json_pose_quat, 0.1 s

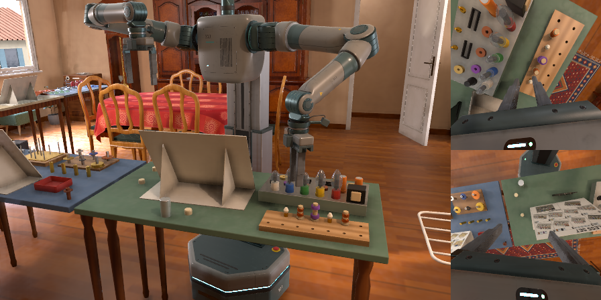R 512 -103 1236, 0 0 -100, 0 100 0, 128. L 471 557 938, -1 -1 -100, 67 74 -1, 34. Base. Camera 1523 1029 1394, -78 -56 -29, -58 81 -2
{"right": {"position": [0.512, -0.103, 1.236], "rotation": [0.001, 0.000, -1.000, 0.001], "gripper": 0.128}, "left": {"position": [0.471, 0.557, 0.938], "rotation": [0.003, -0.359, -0.933, 0.007], "gripper": 0.034}, "base": [0.000, 0.000, 0.000]}

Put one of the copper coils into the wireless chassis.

{"right": {"position": [0.512, -0.103, 1.235]}, "left": {"position": [0.494, 0.583, 0.905], "rotation": [0.001, -0.371, -0.929, -0.001]}}
